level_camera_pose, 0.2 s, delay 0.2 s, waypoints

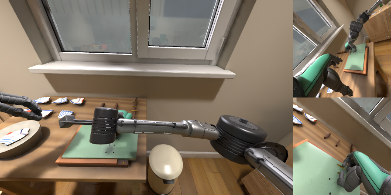R -107 352 279, -5 99 13, 2 -13 99, 6, tips 17 32 105, 18 64 108, 7 43 74, -10 40 66, -22 39 59. L -336 220 174, 21 97 15, -77 26 -59, 93, tips 15 8 124, 21 -101 126, 4 -101 126, -13 -102 122, -28 -102 104. Base. Camera 388, 2 56 83, 100 -3 0
R473588320495599513502487599006t500500500i500500500m500500500r500500500l500500500 L416555294521597515423526441093t500500500i500500500m500500500r500500500l500500500 B500500500

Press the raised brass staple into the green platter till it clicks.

R473590320495599513502487599008t501497503i500498500m500501499l501501500 L416555293521597515423526441093r500501500 B500501500
